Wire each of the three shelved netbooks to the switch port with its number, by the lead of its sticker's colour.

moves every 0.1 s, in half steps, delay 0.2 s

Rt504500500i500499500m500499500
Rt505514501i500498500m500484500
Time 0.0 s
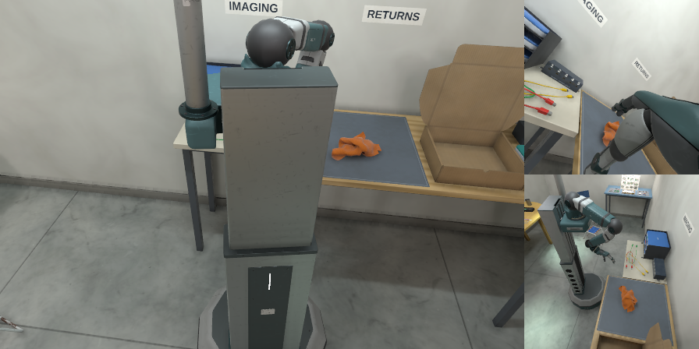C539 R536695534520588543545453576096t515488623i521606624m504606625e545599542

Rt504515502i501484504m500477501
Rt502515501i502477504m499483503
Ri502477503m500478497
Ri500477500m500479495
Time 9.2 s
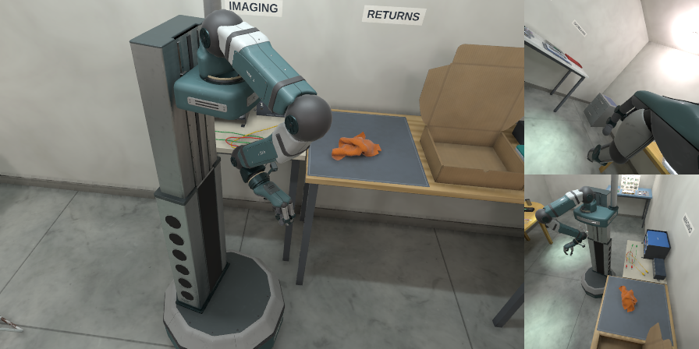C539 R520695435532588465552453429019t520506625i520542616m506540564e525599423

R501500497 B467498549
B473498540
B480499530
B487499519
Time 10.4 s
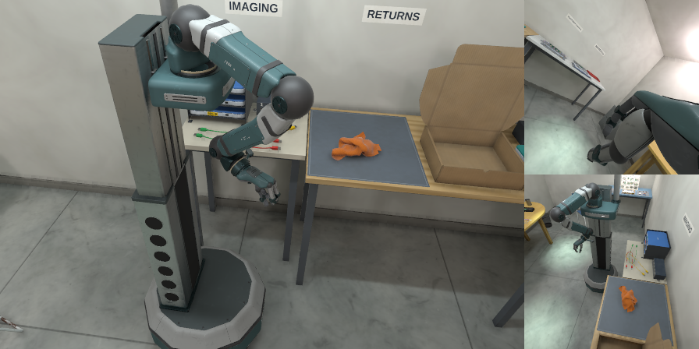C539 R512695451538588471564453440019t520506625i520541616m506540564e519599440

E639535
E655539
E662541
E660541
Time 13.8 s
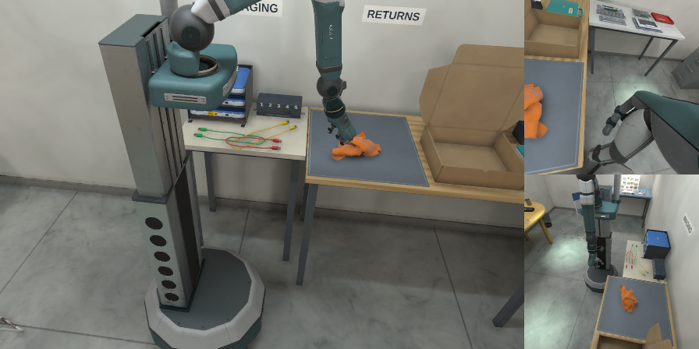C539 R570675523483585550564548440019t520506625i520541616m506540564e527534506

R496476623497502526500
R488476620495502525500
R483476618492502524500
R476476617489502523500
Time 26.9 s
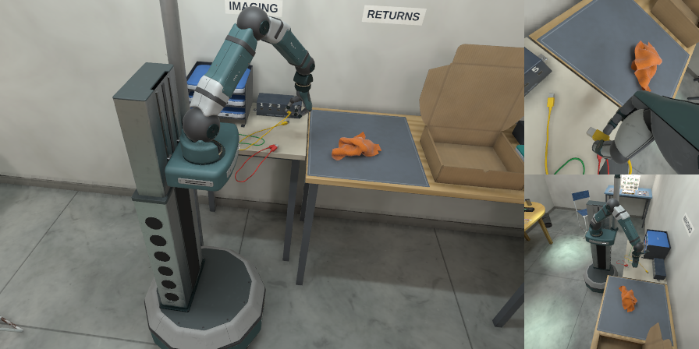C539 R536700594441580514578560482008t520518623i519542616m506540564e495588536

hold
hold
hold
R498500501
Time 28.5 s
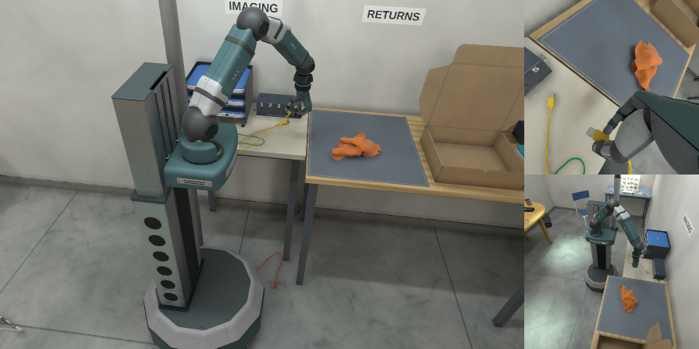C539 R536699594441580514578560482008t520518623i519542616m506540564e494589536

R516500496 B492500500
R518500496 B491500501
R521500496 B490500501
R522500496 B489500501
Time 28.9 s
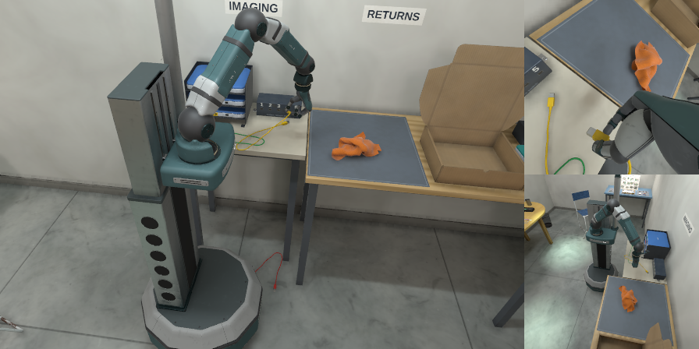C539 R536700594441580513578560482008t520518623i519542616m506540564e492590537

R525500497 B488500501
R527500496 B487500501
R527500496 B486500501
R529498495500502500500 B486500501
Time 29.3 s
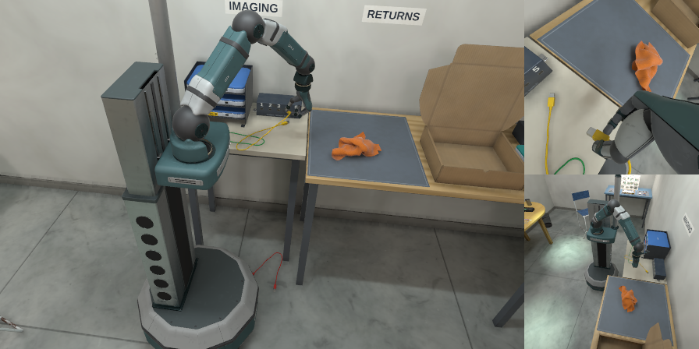C539 R536700594441580513578560482008t520518623i519542616m506540564e490592538

R530498494 B485500502
R532500493 B485500502
R532502493 B484500502
R535500494 B483500501
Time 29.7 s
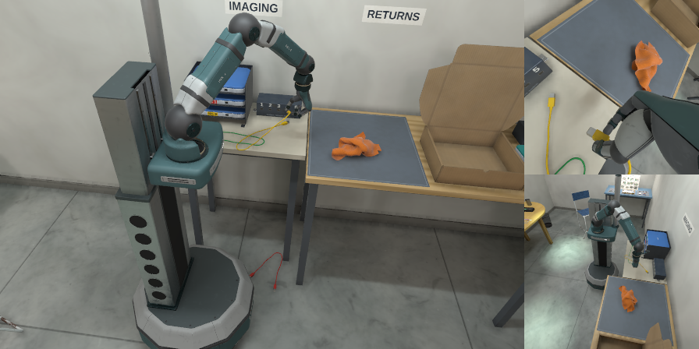C539 R536700594441580514578560482008t520518623i519542616m506540564e487594539

R537500493 B483500501
R536500491 B483500502
R536500491 B482500502
R537500493 B482500502
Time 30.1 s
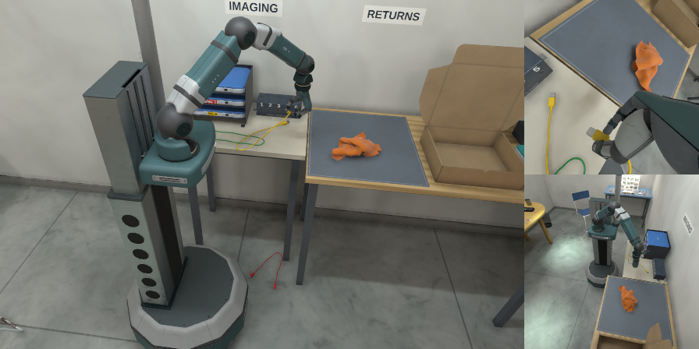C539 R536700594441580513578560482008t520518623i519542616m506540564e484597540

R537498493 B482500501
R539500493500502500500 B482500502
R539500493 B482500501
R534500493 B483500502
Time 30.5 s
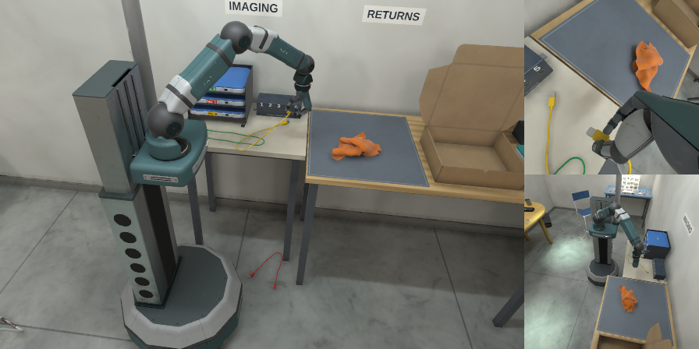C539 R536700594441580513578560482008t520518623i519542616m506540564e480601541

R536500492 B483500502
R535500494 B483500502
R535500495 B483500501
R534500493500502500500 B484500501
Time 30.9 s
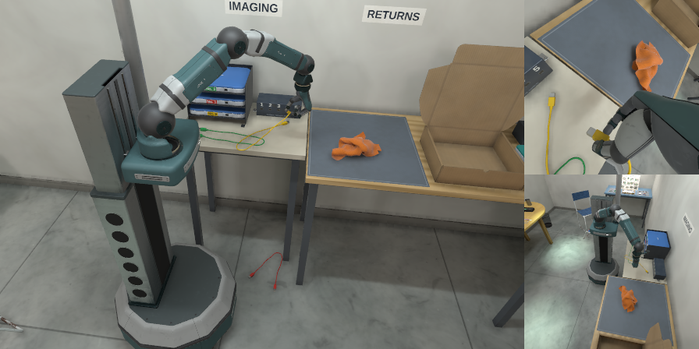C539 R536699595441580513578560482008t520518623i519542616m506540564e477606542

R533500491 B484500501
R530500493 B485500501
R529498495 B485500501
R529500495 B486500502
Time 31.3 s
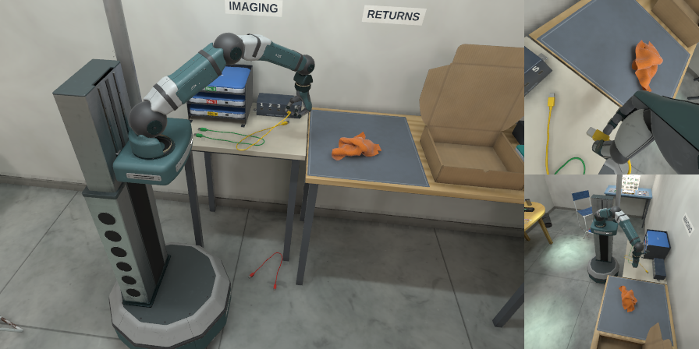C539 R536699594441580513578560482008t520518623i519542616m506540564e474611542

R528500494 B487500502
R524500495 B488500501
R524500495 B489500501
R522500494 B490500501
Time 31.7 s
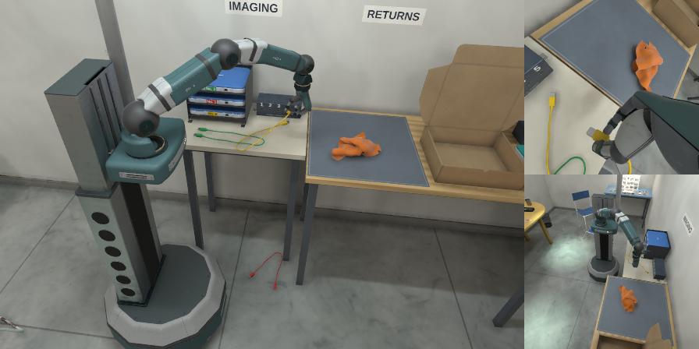C539 R535699595441580513578560482008t520518623i519542616m506540564e471616543

R520500495502502499500 B491500501
R518500496 B492500500
R515500495 B493500500
R513500494500500500500 B494500500
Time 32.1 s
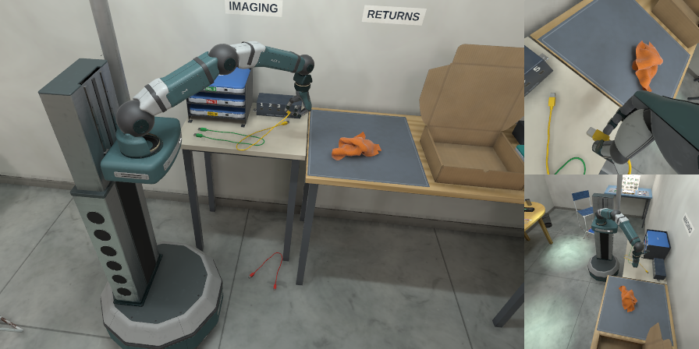C539 R536699594442580514578560482008t520518623i519542616m506540564e469620543

R512500497 B495500501
R508498498 B496500501
R504500500 B497500500
R502500499
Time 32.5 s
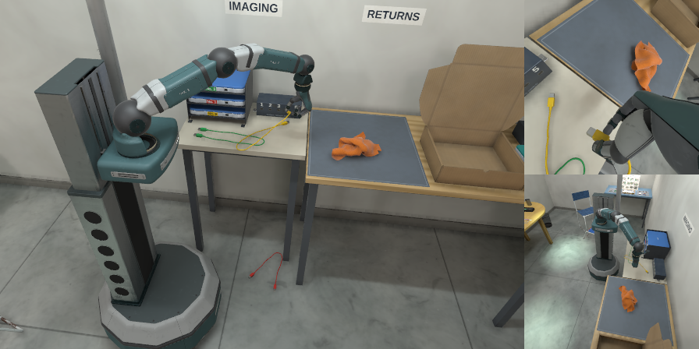C539 R536699594442580514578560482008t520518623i519542616m506540564e469623543

hold
hold
hold
R500500500
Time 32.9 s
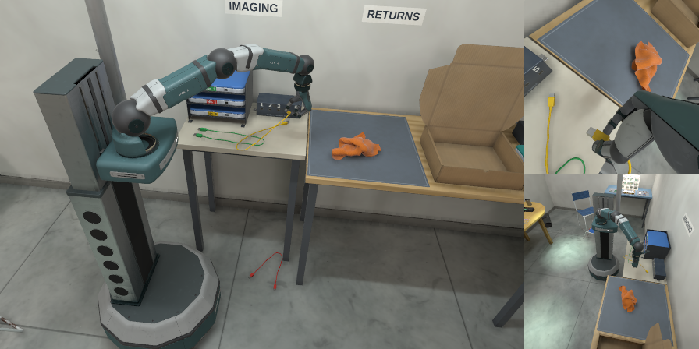C539 R536699594442580514578560482008t520518623i519542616m506540564e468623543

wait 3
R506516523508500488500
R515536546516502473500
R518552569526504462500
R522562578533504456500
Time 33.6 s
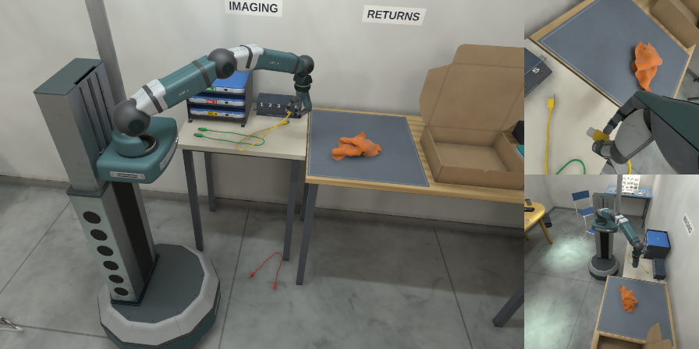C539 R537702597446583517581556484008t520518623i519542616m506540564e467621544

R525568583536504455500
R525568583537504457500
R522560576535504462500
R518548569532502468500
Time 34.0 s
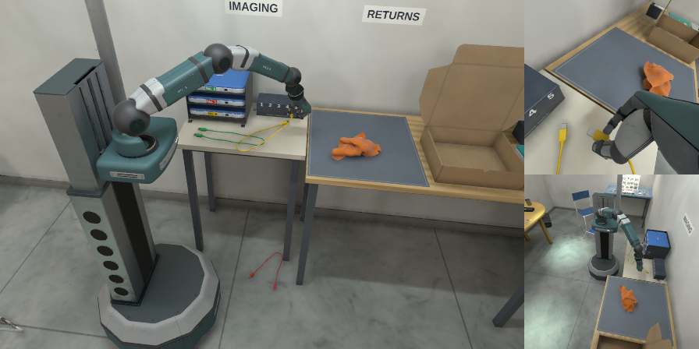C539 R544717616476588540595530492008t520518623i519542616m506540564e465622549

R514532560521500479500
R510518550512498488500
R506506537506498495500
R503502521
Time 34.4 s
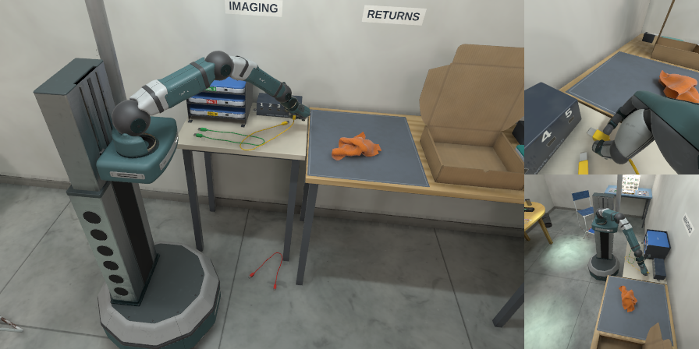C539 R547724629489584553599516495008t520518623i519542616m506540564e465632553

R501498513
R501498511
hold
R502500504
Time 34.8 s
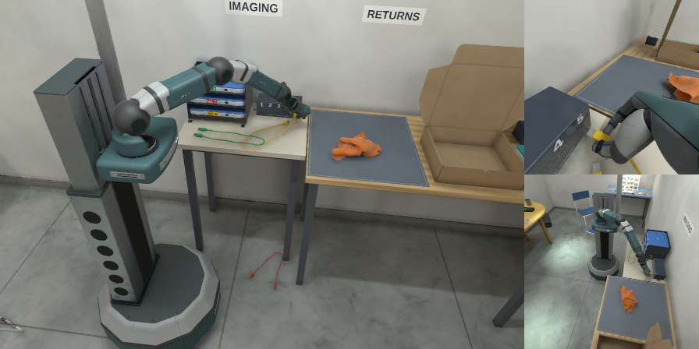C539 R548724633489583554599515496008t520518623i519542616m506540564e465635554

hold
R500500500
hold
hold
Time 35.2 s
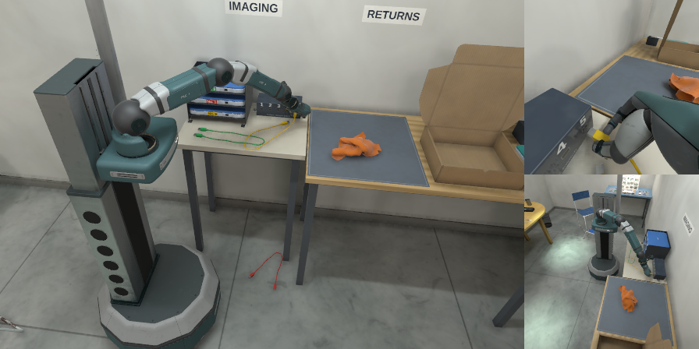C539 R548724634489583554599515497008t520518623i519542616m506540564e465635555

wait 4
R502500499
hold
hold
hold
R502498504501498497500
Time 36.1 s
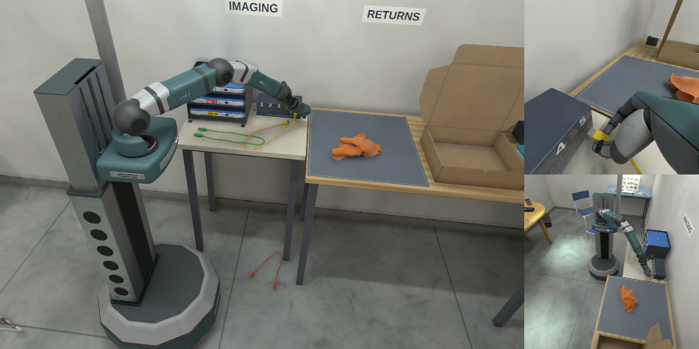C539 R548724634489583554599515497008t520518623i519542616m506540564e465636554

R503498505502498495500
R503498507
R501500506502500499500
R501500506
R501498506
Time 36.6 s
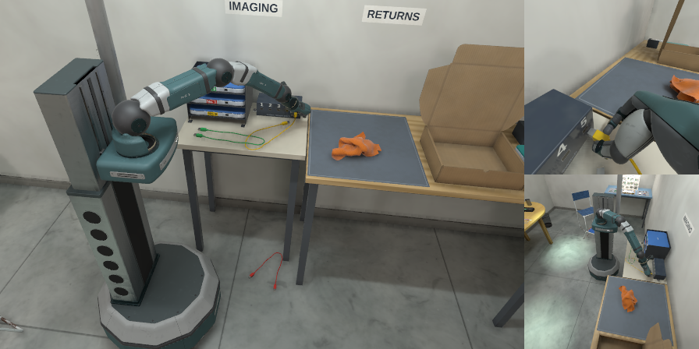C539 R549724635491583555599513498008t520518623i519542616m506540564e465637555

R501498506
R500500504
R501500506
R501500506500498500500
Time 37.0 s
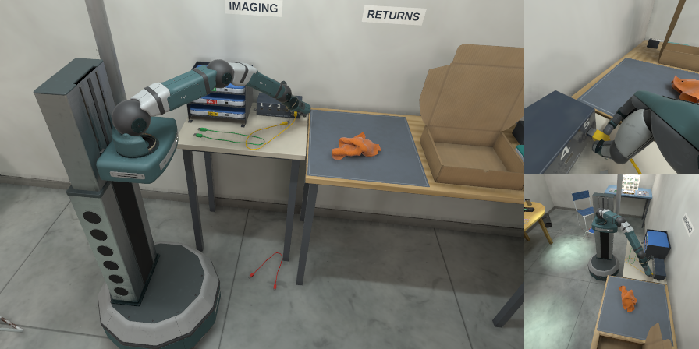C539 R549724636490583555599513498008t520518623i519542616m506540564e465638555

hold
R501500502
R501500502500500500500
hold
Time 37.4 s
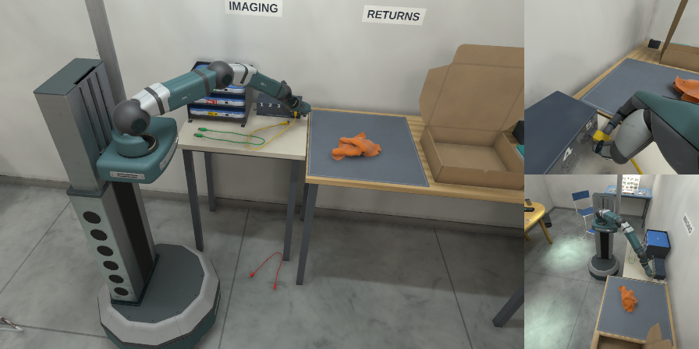C539 R549724637490583555599513498008t520518623i519542616m506540564e465639555

hold
R500500504
R502500508
R502502510
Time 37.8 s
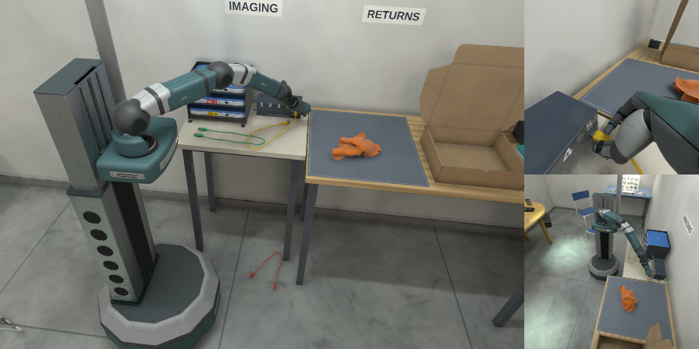C539 R549724637490583555599513498008t519518623i519542616m506540564e464639556

R502502510
R502500510500498500500
R502498510
R501500513
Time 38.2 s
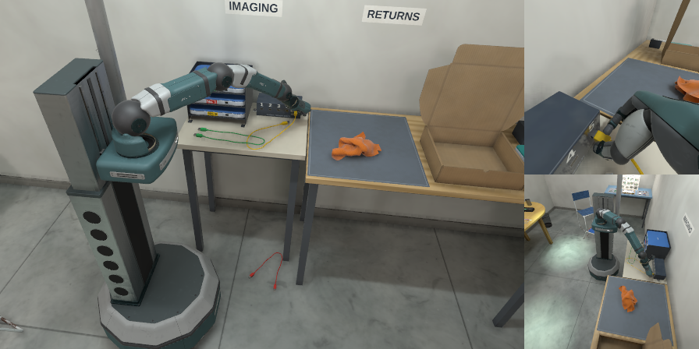C539 R549724639490583555599513499008t518518623i519542616m506540564e464641556

R503500512
R502500510
hold
R502500499
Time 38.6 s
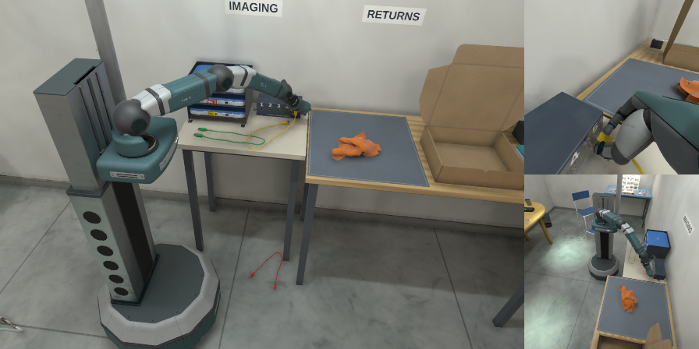C539 R549724640489583555599513499008t516518623i519542616m506540564e464643557

R500500496
R500500496
hold
hold
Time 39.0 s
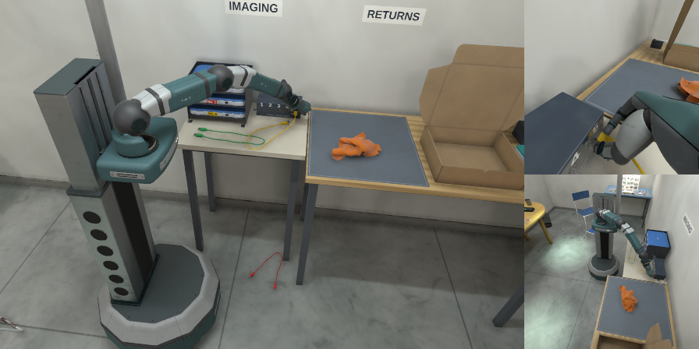C539 R549724640490583555599513499008t518518623i519542616m506540564e464642556

Rt504494500i501499499
Rt508488501
Rt511484501
Rt505491500i500498498
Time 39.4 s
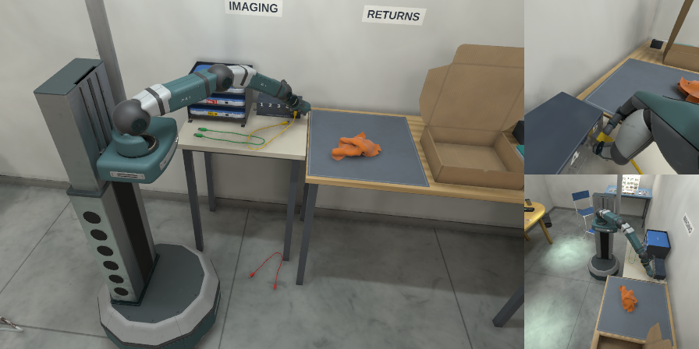C539 R549724640490583555599513499013t522513624i520542616m506540564e464642556

Rt498500500i500497498
Rt494505500
Rt495504500i499497499
Ri498496499
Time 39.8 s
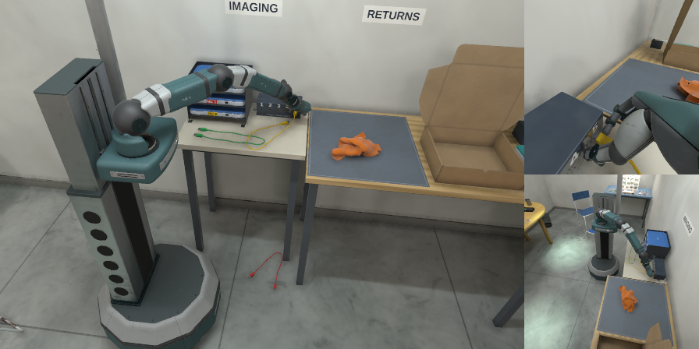C539 R549724640490583555599513499020t524506624i522541616m506540564e464642556

hold
hold
Ri499499499
Ri500501499
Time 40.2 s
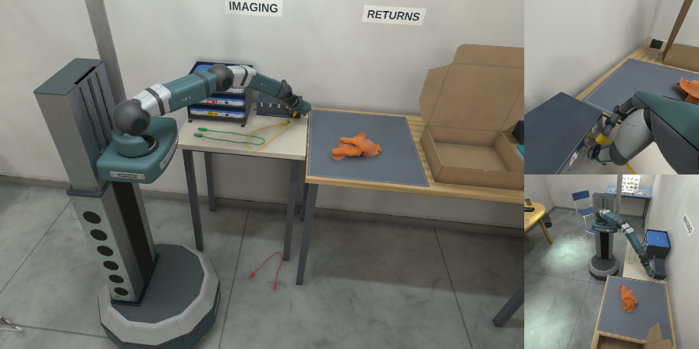C539 R549724640490583555599513499016t522508624i520540616m506540564e464642556

Ri500502499
Ri500503499
R501498497i500503500
R501496493i500501501
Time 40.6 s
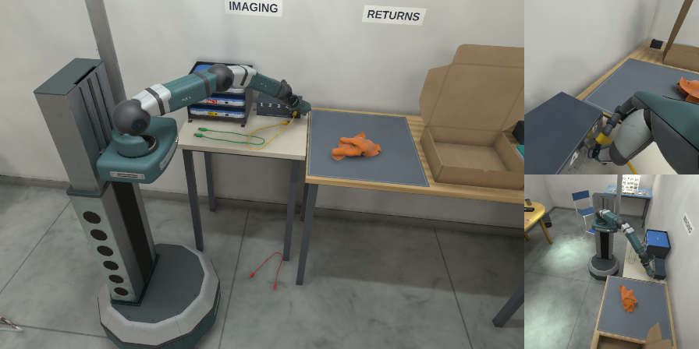C539 R549724640490583555599513499017t521508624i520542615m506540564e464642556

R501496484500502500500t499499500i500499501
R499502470500504500500t499497500
R496506462500504500500
R494504468i500499500
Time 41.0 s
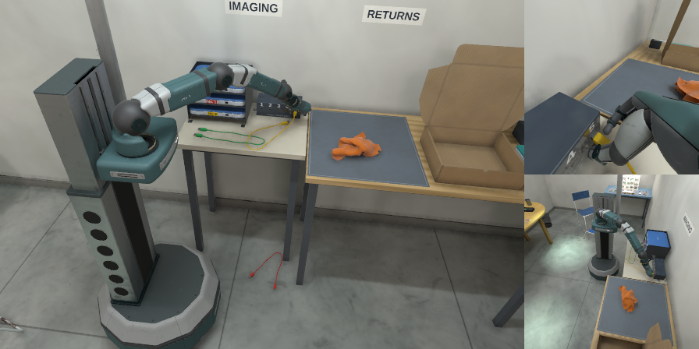C539 R549724637490583555599513498019t521507624i520542616m506540564e465638555

R495502480500502500500
R496502491
R498500496t500500501
hold
